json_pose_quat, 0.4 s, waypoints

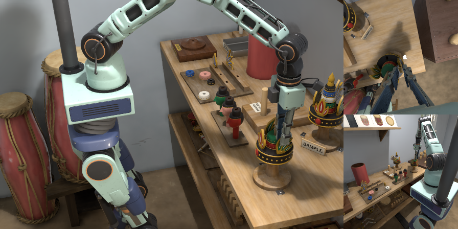R 483 -408 197, 0 0 -100, -1 -100 0, 17. Base. Camera -64 -1462 1045, 17 82 -55, 97 -23 -4
{"arm": {"position": [0.483, -0.408, 0.197], "rotation": [0.000, 1.000, -0.005, -0.001], "gripper": 0.017}, "base": [0.000, 0.000, 0.000]}

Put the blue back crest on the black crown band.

{"arm": {"position": [0.483, -0.408, 0.219], "gripper": 0.016}}
